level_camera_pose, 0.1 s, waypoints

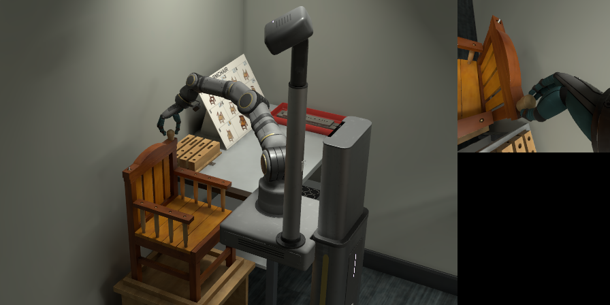R -218 1257 2501, 0 100 0, -99 0 -13, 31, tips 12 17 105, 18 61 106, 3 60 105. Base. Camera 1782, 0 47 88, 100 0 0
R445814875500600500401500487031t500500500i500500500m500500500 B500500500

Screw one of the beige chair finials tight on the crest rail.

R446815875500600499401500487031m500499500
